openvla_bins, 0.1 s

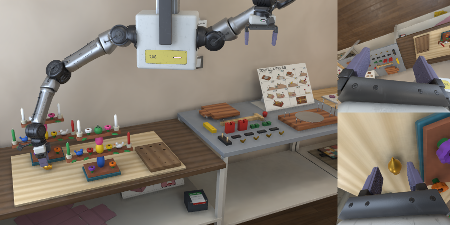R -634 248 1931, 12 91 41, -23 -38 90, 53. L 361 -281 1496, 0 92 39, -99 -4 11, 94. Base. Camera 1037, 0 -92 -39

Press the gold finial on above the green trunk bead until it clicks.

128 134 131 128 128 128 145 128 128 128 128 128 128 255 128 128 128
